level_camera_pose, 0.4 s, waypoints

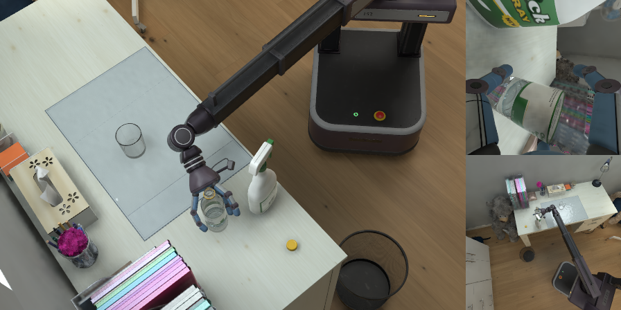R -149 1458 627, 44 46 -77, -24 -77 -59, 107, tips 0 -63 147, 53 31 148, -52 30 147. Camera 2296, -7 87 49, 100 8 0
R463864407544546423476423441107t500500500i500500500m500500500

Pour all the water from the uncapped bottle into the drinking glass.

R463864406544546423477423441105t500502500i499500499m501499500
